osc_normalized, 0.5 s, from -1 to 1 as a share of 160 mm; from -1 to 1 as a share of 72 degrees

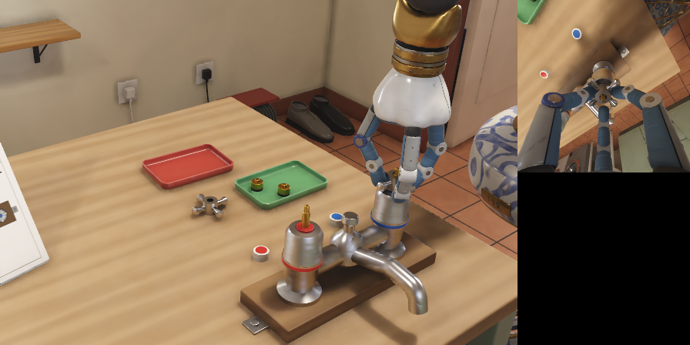R 462 76 130, 1 0 -100, -47 88 0, 29, tips 0 -23 146, 20 11 146, -19 11 146. Camera 970 632 556, -42 -76 -50, -88 47 4

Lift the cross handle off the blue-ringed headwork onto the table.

[0.003, -0.001, 0.004, 0.000, 0.001, 0.014, 0.69, 0.000, -0.005, 0.001, 0.005, 0.001, 0.002, 0.036, -0.025, 0.001]
